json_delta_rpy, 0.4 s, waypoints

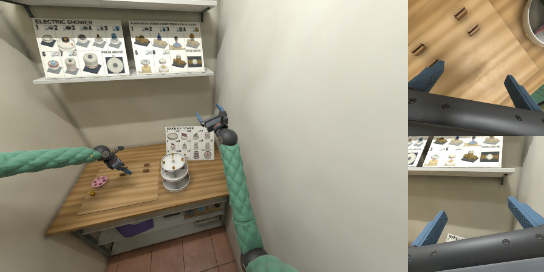R 816 48 1395, 85 48 24, 42 -87 27, 110. L 719 591 989, 28 -21 -94, -58 -81 1, 110. Base. Camera 150 16 1714, 80 6 -59, 8 -100 0

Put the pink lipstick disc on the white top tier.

{"right": {"position": {"x": 0.3, "y": -0.5, "z": 0.4}, "rotation": {"roll": 0.0, "pitch": 0.1, "yaw": 0.0}}, "left": {"position": {"x": -15.1, "y": 138.8, "z": -52.8}, "rotation": {"roll": 0.4, "pitch": -0.1, "yaw": 19.2}}}
